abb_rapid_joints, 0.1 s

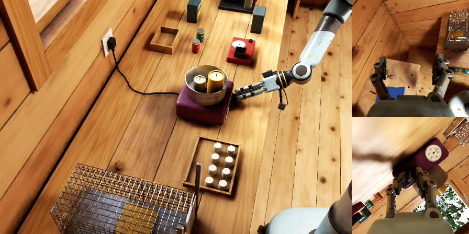R joints -59 44 118 -66 -44 159, 240 -487 49, 83 -40 -40, 56 56 60, 28. L joints 47 15 116 28 -103 156, 598 248 461, 81 -23 -54, -47 -81 -36, 104. Torso joints 578. Camera 908 249 1011, -32 -58 -75, -88 48 0
T_ROB_R: MoveAbsJ [-58.9,44.0,118.0,-66.3,-44.3,159.4], vmax, fine, tool0;
T_ROB_R: g_MoveTo 27.6;
T_ROB_L: MoveAbsJ [47.1,14.7,115.6,28.5,-103.4,156.0], vmax, fine, tool0;
T_ROB_L: g_MoveTo 104.0;
Set_torso [578.0];

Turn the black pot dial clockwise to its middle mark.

T_ROB_R: MoveAbsJ [-61.4,43.1,122.2,-63.4,-47.0,151.4], vmax, fine, tool0;
T_ROB_R: g_MoveTo 37.7;
T_ROB_L: MoveAbsJ [47.1,14.8,115.6,28.5,-103.3,156.0], vmax, fine, tool0;
